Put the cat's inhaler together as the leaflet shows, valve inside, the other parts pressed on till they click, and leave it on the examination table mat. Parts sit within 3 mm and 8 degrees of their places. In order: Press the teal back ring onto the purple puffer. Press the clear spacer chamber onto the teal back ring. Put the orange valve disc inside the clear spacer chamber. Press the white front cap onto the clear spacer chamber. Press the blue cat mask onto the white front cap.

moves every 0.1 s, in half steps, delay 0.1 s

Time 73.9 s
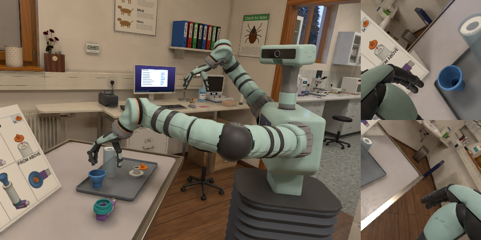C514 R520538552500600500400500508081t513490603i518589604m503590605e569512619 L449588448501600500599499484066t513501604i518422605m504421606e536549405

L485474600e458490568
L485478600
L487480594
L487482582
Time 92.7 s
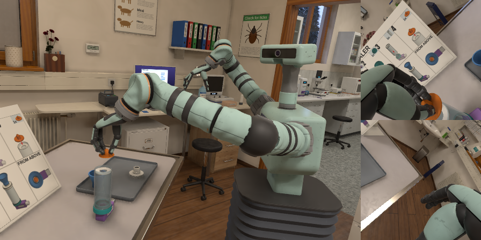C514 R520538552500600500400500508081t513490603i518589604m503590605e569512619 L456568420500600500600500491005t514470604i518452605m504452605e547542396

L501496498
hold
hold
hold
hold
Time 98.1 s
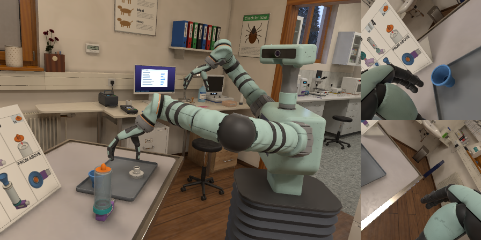C514 R520538552500600500400500508081t513490603i518589604m503590605e569512619 L462587458498600500597501522068t513501605i518420606m503421605e537543405

L521536590500482500500
L520534587500482500500
L517528577501484498500
L514524566501486498500
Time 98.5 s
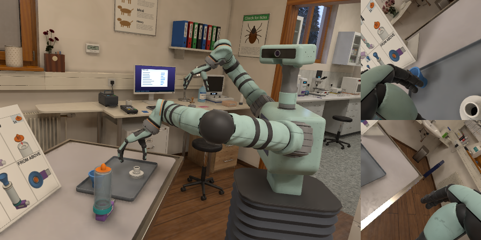C514 R520538552500600500400500508081t513490603i518589604m503590605e569512619 L466595477500600500593501536068t513501605i518420606m503421605e528545419

L511518545500488500500
L509508527500492500500
L507502512500496500500
hold
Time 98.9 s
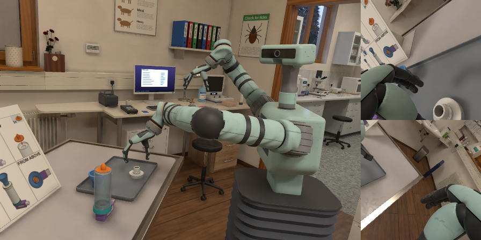C514 R520538552500600500400500508081t513490603i518589604m503590605e569512619 L467599486500600500590500543068t513501605i518420606m503421605e523545430

hold
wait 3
L501498498
hold
hold
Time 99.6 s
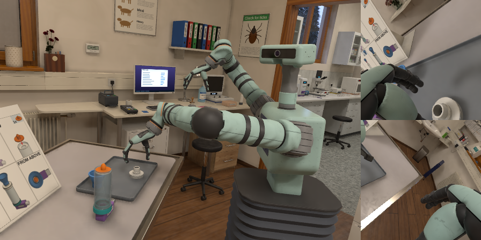C514 R520538552500600500400500508081t513490603i518589604m503590605e569512619 L467600486500600500590500543068t513501605i518420606m503421605e523545430

hold
L501506498
L502518497
L502532497
L504542498
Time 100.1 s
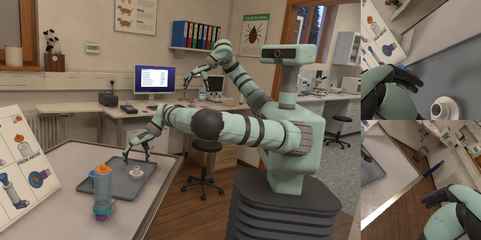C514 R520538552500600500400500508081t513490603i518589604m503590605e569512619 L467602486500600500590500543068t513501605i518420606m503421605e523547430

L503542499
L503534499
L503526499
L503516499
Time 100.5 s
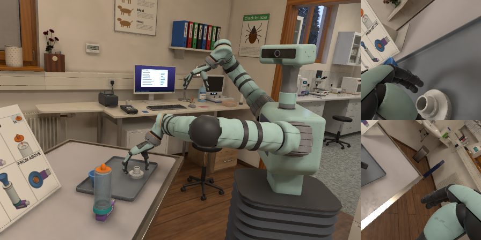C514 R520538552500600500400500508081t513490603i518589604m503590605e569512619 L467610486500600499590500543068t513501605i518420606m503421605e522552430

L503508499
hold
hold
hold
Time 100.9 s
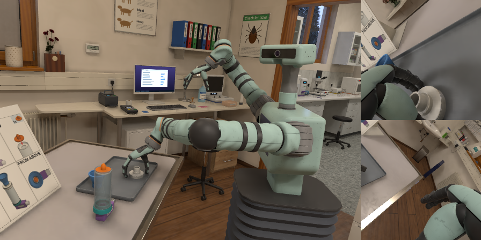C514 R520538552500600500400500508081t513490603i518589604m503590605e569512619 L467614486500600500590500543068t513501605i518420606m503421605e522554430

Lt500496500i499503500m500505500
hold
Li500503500m500505500
Lt500496500i500503500m500505500
Li500503500m500505500
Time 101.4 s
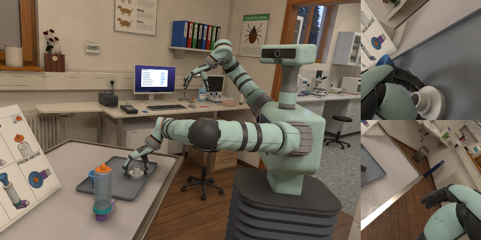C514 R520538552500600500400500508081t513490603i518589604m503590605e569512619 L467614486500600500590500543060t513497605i518423606m503426605e522554430

Lt499496500i500503500m500505500
Lt499497500i500503500m500505500
Lt500497500i500503500m500505500
Lt500501500i500503500m500500499
Li500503500m500499500
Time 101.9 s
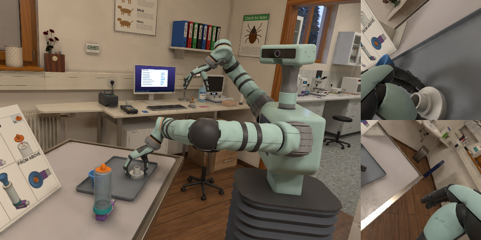C514 R520538552500600500400500508081t513490603i518589604m503590605e569512619 L467614486500600500590500543052t513494605i518428606m503431606e522554430

Li500504500
Lt500501500i500504500
Li500504500
Lt500493500m500503499
Lt501478498i500510498m500507498
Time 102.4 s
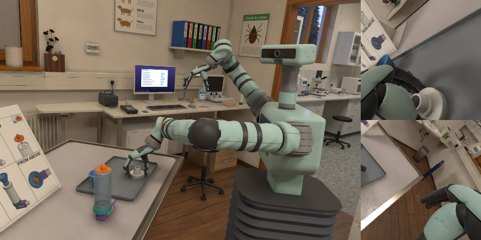C514 R520538552500600500400500508081t513490603i518589604m503590605e569512619 L467614486500600500590500543053t513496605i518432606m503430606e522554430

Lt502466494i500518497m500511498
L501490498t503466493i499521496m500511498
L501478498t503465491i499523494m501514497
L501460491500504500500i499524494e504472493
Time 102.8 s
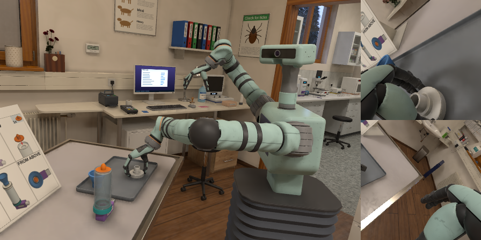C514 R520538552500600500400500508081t513490603i518589604m503590605e569512619 L467613486500600500590500543047t513492605i518432605m503432605e522553430

L500444478500508500500e512468474
L496436459500514500500
L491432440500516500500
L489434429500516500500
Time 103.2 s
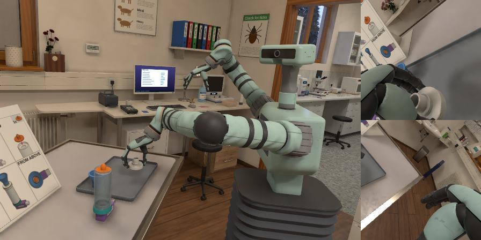C514 R520538552500600499400500508081t513490603i518589604m503590605e569512619 L466603481500600500593500537047t513492605i519433605m503432605e525547424

L488438423500516500500
L486442422500516500500
L486444422500516500500
L487444420500516500500
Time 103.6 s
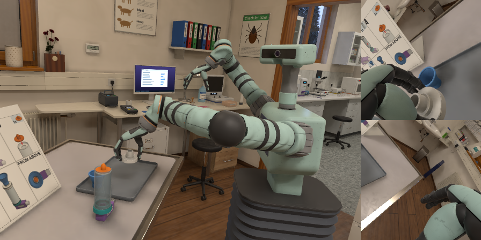C514 R520538552500600500400500508081t513490603i518589604m503590605e569512619 L463588462500600500597500524047t513492605i519433605m503432605e533543411

L488446419500516500500
L488448419498516499500
L487450418498516499500
L485452416499516502500
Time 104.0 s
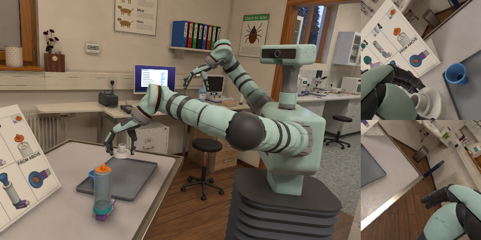C514 R520538552500600500400500508081t513490603i518589604m503590605e569512619 L460578447500600500599500513047t513492605i519433605m503432605e541541402

L485454416499516502500
L487460420500516500500
L488466426500516500500
L491478440499514502500
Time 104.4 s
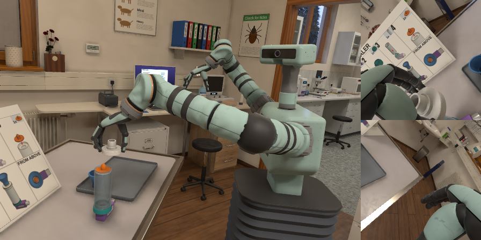C514 R520538552500600500400500508081t513490603i518589604m503590605e569512619 L457569428500600500600500501047t513492605i519433605m503432605e546541397

L494492461499510502500
L497500479
L502498494497502501500
hold
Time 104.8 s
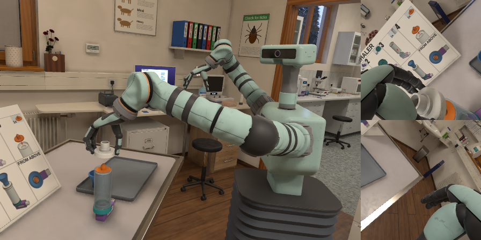C514 R520538552500600500400500508081t513490603i518589604m503590605e569512619 L455567418500600500600500493047t513492605i519433605m503432605e547542396

L503496502
hold
L502504501
L501516503
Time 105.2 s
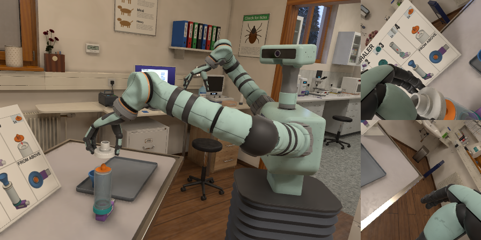C514 R520538552500600500400500508081t513490603i518589604m503590605e569512619 L455567418500600499600500492047t513492605i519433605m503432605e547542396

L500528504
L498536503
L499532502498500499500
L503524502
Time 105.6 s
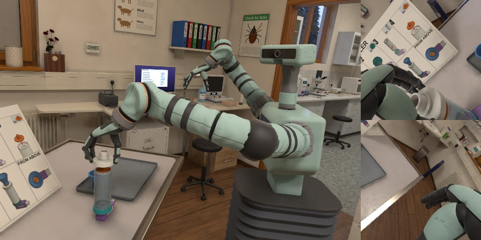C514 R520538552500600500400500508081t513490603i518589604m503590605e569512619 L454575418500600498600500492047t513492605i519433605m503432605e547544395

L503518502e500500500
L503514499
L503512499
L503512499
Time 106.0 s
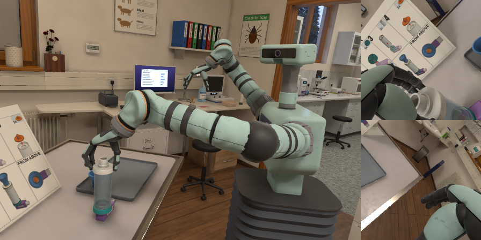C514 R520538552500600500400500508081t513490603i518589604m503590605e569512619 L454579418500600498600499492047t513492605i519433605m503432605e547545395

L502510501
L503516499
L501518498
hold
